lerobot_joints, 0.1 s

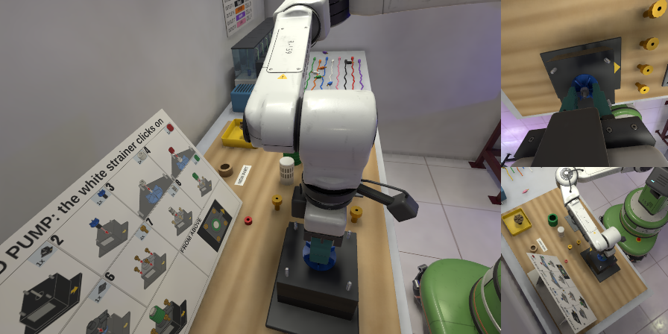R joints 24 86 -107 111 -100 76 -88, 664 198 126, 0 0 -100, -7 -100 0, 31. Torso joints 452. Base. Camera 691 446 494, 23 -74 -63, -97 -21 -10
{"j1.pos": 24.4, "j2.pos": 86.3, "j3.pos": -107.0, "j4.pos": 110.8, "j5.pos": -99.7, "j6.pos": 75.6, "j7.pos": -87.8, "grip.pos": 33, "t1.pos": 452.1, "forward.pos": 0.0, "left.pos": 0.0, "turn_left.pos": 0.0}

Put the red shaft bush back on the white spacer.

{"j1.pos": 25.3, "j2.pos": 87.7, "j3.pos": -104.4, "j4.pos": 111.9, "j5.pos": -97.7, "j6.pos": 77.6, "j7.pos": -88.1, "grip.pos": 36, "t1.pos": 452.7, "forward.pos": 0.0, "left.pos": 0.0, "turn_left.pos": 0.0}
